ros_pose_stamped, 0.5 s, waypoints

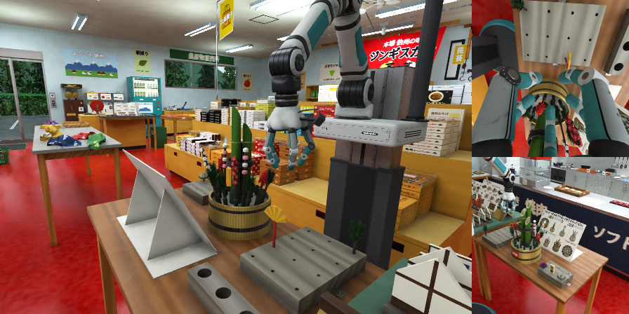R 559 110 1029, -9 1 -100, 64 -76 -6, 54, tips 0 -35 146, 33 -11 147, 20 29 147, -21 28 147, -34 -11 147. Base. Camera 1084 579 1190, -58 -78 -22, -80 59 2
pose: {position: {x: 0.5593, y: 0.1101, z: 1.0287}, orientation: {x: -0.938, y: -0.345, z: 0.038, w: 0.020}}
gripper: {position: 0.0539}
thumb: {thumb_x: 0.0000, thumb_y: -0.0347, thumb_z: 0.1465}
index: {index_x: 0.0332, index_y: -0.0108, index_z: 0.1468}
middle: {middle_x: 0.0205, middle_y: 0.0285, middle_z: 0.1472}
ring: {ring_x: -0.0207, ring_y: 0.0282, ring_z: 0.1469}
little: {little_x: -0.0336, little_y: -0.0107, little_z: 0.1470}
base: {forward: 0.0000, left: 0.0000, turn_left: 0.000}

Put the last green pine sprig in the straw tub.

pose: {position: {x: 0.4531, y: 0.2592, z: 0.9520}, orientation: {x: -0.859, y: -0.512, z: 0.005, w: 0.002}}
gripper: {position: 0.0534}
thumb: {thumb_x: 0.0000, thumb_y: -0.0343, thumb_z: 0.1464}
index: {index_x: 0.0334, index_y: -0.0108, index_z: 0.1468}
middle: {middle_x: 0.0205, middle_y: 0.0287, middle_z: 0.1471}
ring: {ring_x: -0.0201, ring_y: 0.0273, ring_z: 0.1468}
little: {little_x: -0.0337, little_y: -0.0108, little_z: 0.1469}
base: {forward: 0.0000, left: -0.0002, turn_left: 0.000}
